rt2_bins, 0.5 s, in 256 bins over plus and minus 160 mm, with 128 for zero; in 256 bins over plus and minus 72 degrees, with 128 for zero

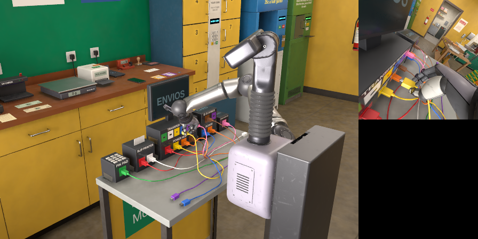R 565 -267 980, 34 -8 -94, -15 -99 3, 10, tips 12 28 105, 20 53 106, 6 50 105, -9 36 47. Base. Camera -418 845 1617, 63 -68 -36, -74 -68 -1

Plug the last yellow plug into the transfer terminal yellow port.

0 129 127 128 128 128 128 255 128 128 128 128 128 128 128 128 128 128 128 128 128 128 128
